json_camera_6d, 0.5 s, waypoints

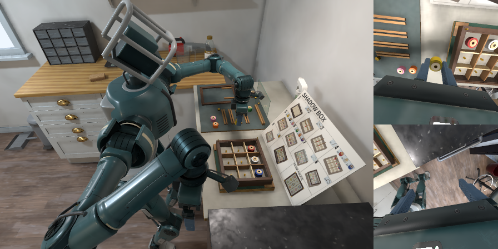R 19 199 562, 5 74 67, -17 67 -72, 110. L 249 -18 1059, 4 74 67, -11 67 -73, 29. Base. Camera 834, -5 -74 -67
{"right": {"position": [0.019, 0.199, 0.562], "rotation": [0.984, 0.076, -0.160, -0.170, 0.668, -0.725], "gripper": 0.110}, "left": {"position": [0.249, -0.018, 1.059], "rotation": [0.993, 0.043, -0.113, -0.112, 0.671, -0.733], "gripper": 0.029}, "base": [0.000, 0.000, 0.000]}

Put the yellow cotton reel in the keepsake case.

{"right": {"position": [0.019, 0.199, 0.562], "rotation": [0.984, 0.076, -0.160, -0.169, 0.669, -0.724], "gripper": 0.110}, "left": {"position": [0.240, 0.060, 0.988], "rotation": [0.999, -0.042, -0.020, 0.013, 0.664, -0.748], "gripper": 0.000}, "base": [0.000, 0.000, 0.000]}
